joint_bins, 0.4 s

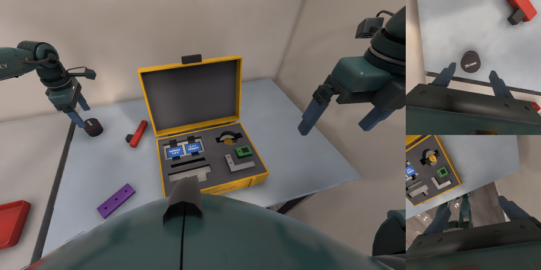R joints 114 72 -88 133 -67 103 -117, 301 -268 273, 0 -1 -100, 0 -100 1, 110. L joints 94 45 -111 63 -79 76 -63, 567 368 92, -1 -1 -100, -98 -18 1, 77. Torso joints 434. Base. Head -5 50. Camera 106 -6 507, 63 -5 -77, -8 -100 0

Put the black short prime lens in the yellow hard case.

128 128 128 128 128 128 128 255 120 124 128 118 129 123 122 179 128 128 128 128 128 128
